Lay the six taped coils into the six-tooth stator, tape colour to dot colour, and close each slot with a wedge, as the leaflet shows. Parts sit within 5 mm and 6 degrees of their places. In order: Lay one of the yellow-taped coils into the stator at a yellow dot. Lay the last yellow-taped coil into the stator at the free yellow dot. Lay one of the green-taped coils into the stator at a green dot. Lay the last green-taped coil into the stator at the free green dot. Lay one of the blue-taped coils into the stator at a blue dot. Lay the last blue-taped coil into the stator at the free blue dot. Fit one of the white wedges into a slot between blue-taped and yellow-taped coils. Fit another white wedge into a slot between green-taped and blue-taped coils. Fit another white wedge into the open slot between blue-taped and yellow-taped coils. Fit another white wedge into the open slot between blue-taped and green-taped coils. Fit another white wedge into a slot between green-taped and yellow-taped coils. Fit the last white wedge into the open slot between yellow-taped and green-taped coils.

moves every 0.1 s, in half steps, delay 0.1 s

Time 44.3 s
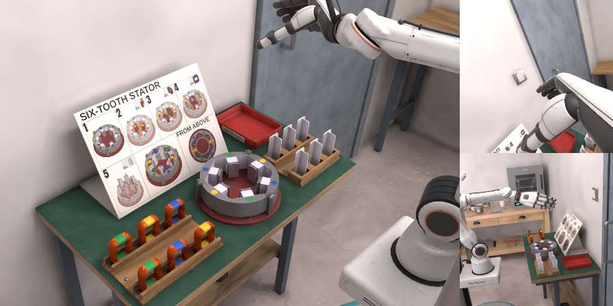C538 R537625542420547536531481593136t521485675i530648677m506649678r482650673l460647646e669614437

hold
B495502500
B483506500
B469511500
B460513500
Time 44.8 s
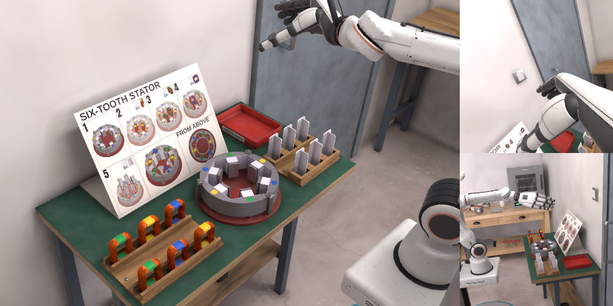C538 R538626538420548536531482593136t521485675i530648677m506649678r482650673l460647646e671614434

B459514500
B468511500
B483506500
hold
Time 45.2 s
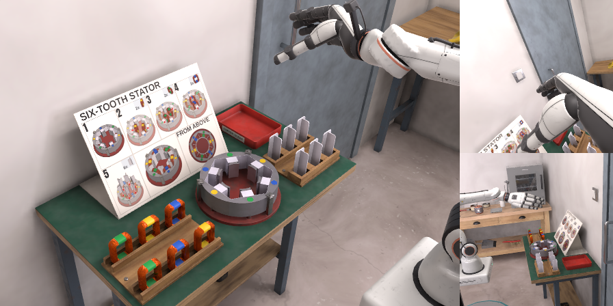C538 R546625522420547536531481593136t521484675i530648677m506649678r482650673l460647646e678614418

hold
R499500503
hold
hold
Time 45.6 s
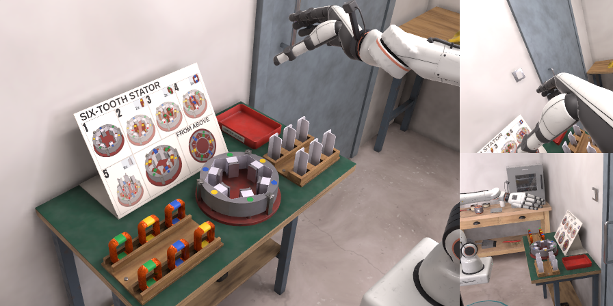C538 R545625523420547536531481593136t521484675i530648677m506649678r482650673l460647646e678614417

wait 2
Ri499500500m500496500
Ri497500500m500472496r500482502l500495503
Ri494500500m501433475r500445491l503462510
Ri493500499m503424442r502415454l509421491
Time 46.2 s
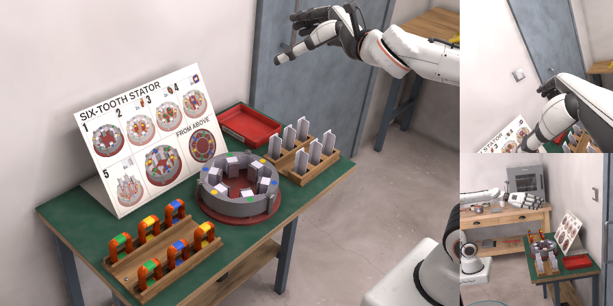C538 R545625523420547536531481593136t521485675i529648677m506639677r482645673l460646647e678614417

Rm503449437r504432429l510418449
Rm502482458r502471440l505453434
Rr501495473l500492456
Rm500500495l500504485
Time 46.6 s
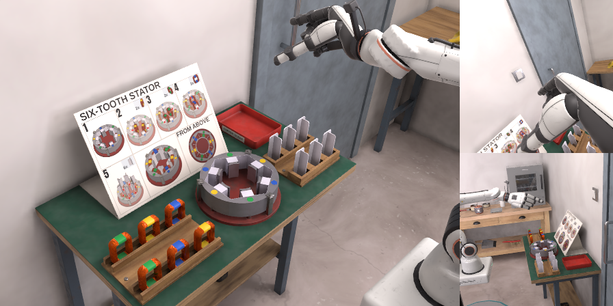C538 R545625522420547536531481593097t521484675i522643678m509562610r485557606l470553604e678614417

Rt500501500i500501500r501500494l501501493
R486508496500498496500t500506501i500495500
R467522489501494488500t500511501i500490500
R441540479500488479500t500515501i500488500
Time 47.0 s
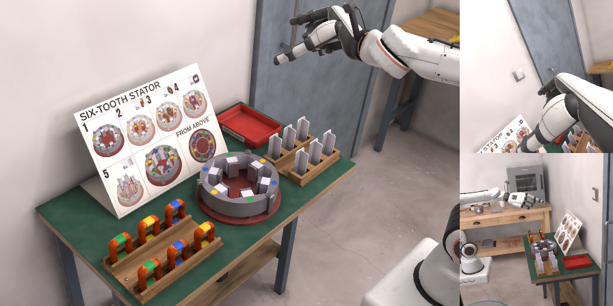C538 R544626522420549536530481593094t522487676i522642678m509562606r486557595l470555585e678614418

R424554473499484473500t500513501i500489500
R416560466498482471500t500512500i500488500
R412564463499480469500t500512500i500488500
R413564461501478468500t500510500i500489500
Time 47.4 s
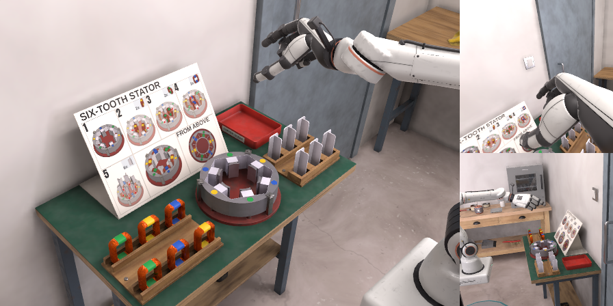C538 R529638516428563527516477596069t522504677i522625678m509562606r486557594l470555584e668609426

R413568456500478470500t499510500i499488494
R417568456501478472500t500509498i500488487
R419570455501476472500t500509495i502488480
R420572452501476472500t500509489i502490485
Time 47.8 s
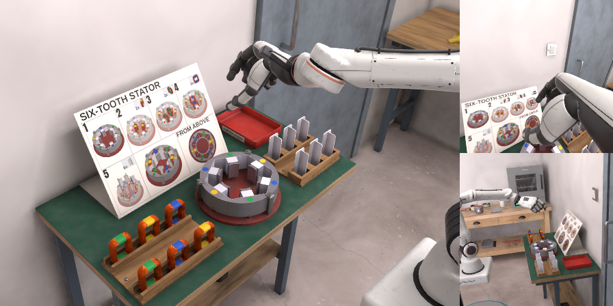C538 R511653506441579518495475597046t521518676i521608671m509562606r486557594l470555584e652606434

R422572449501476472500t501509483i502490492
R426572447501476472500t500505488i500497498
R429572448502476474500t501505490i500496500
R429576445502474474500t501509495
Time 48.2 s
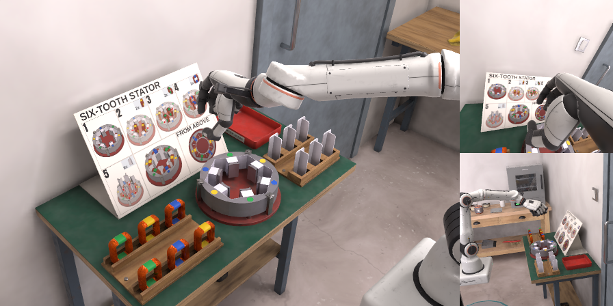C538 R494670494459591510473478594028t522529660i524596656m509562605r486557594l470555584e634607438

R431576444500474475500t500502501i500498499r500500499
R432578441501474477500t500497501i500499500
R436576441501474477500t501500498i500499500
R443576440501474477500
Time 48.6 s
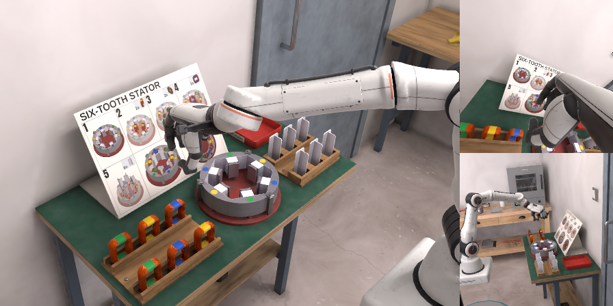C538 R479688481477597505451484586024t523533658i524594656m509562605r486557594l470555584e614612440

R447572444502474478500
R458562452500478484500t500503500
R470542466500484491500t500508498i501494497m500500498r499500498l500501498
R486518483500492496500t500504500i500499500m500500501r499500500l500501500
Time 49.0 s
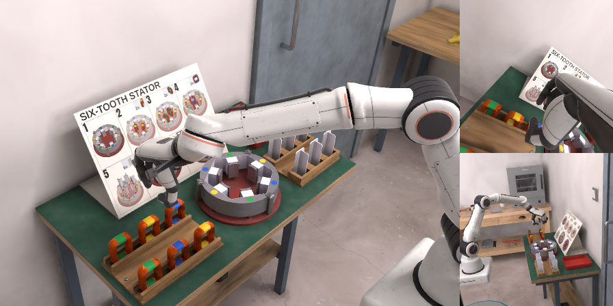C538 R468705469495600504434494575021t524536655i524594657m509562605r486557594l470555584e598620439

Rt500503499i500497499m500500499r500500499l501500500
R503496501t500499501i499503501m500500501r500500501l501500501
hold
Ri500502501r500500501l500500501
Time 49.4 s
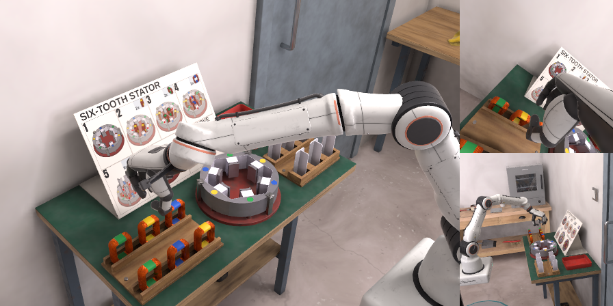C538 R466708467497600504432495573015t524541654i525592656m509562604r486557593l470556584e595622438

hold
hold
R503494501
hold
hold
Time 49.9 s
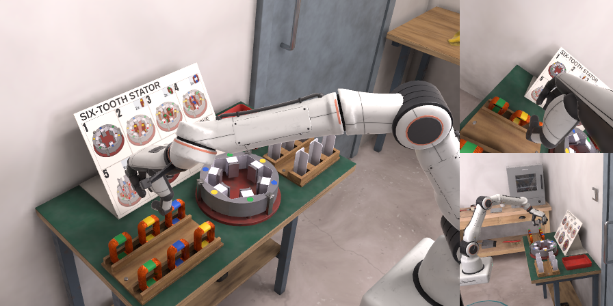C538 R466707467497600504432495573017t524540655i525594657m509562605r486557594l470556585e595622438

hold
R501516502
R499534503
R497548504
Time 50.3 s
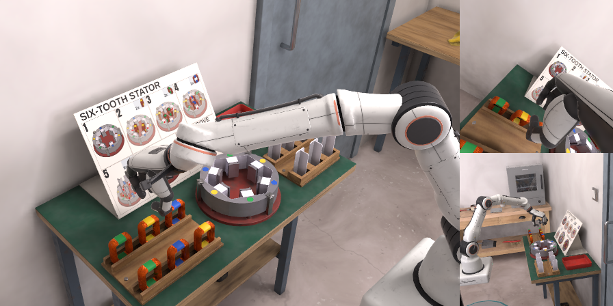C538 R466710467497600504432495573017t524540655i525594657m509562605r486557594l470556585e595622438

R496548505501498502500
R499546503
R501538502
R502532499
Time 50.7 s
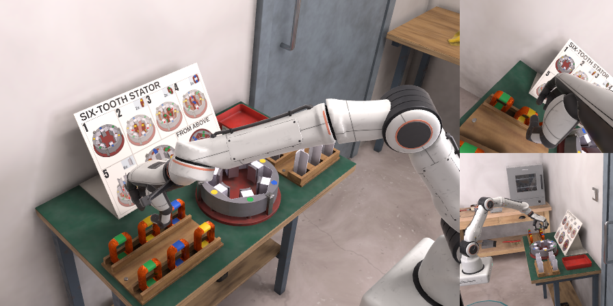C538 R464720468497600504431495572017t524540655i525594657m509562605r486557594l470556585e591625439

R503528501
R503516501
hold
hold
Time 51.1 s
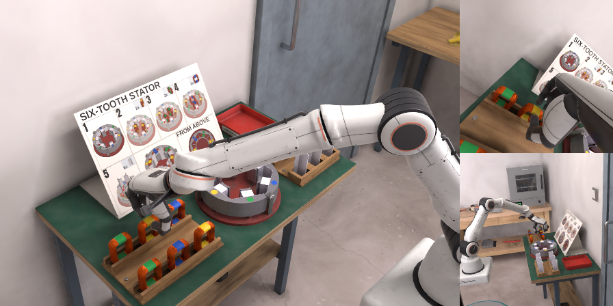C538 R464726468496600504431495572017t524540655i525594657m509562605r486557594l470556585e590626439

hold
Rt500506500i500495500
hold
Ri500495500
Rt501497500i501495500
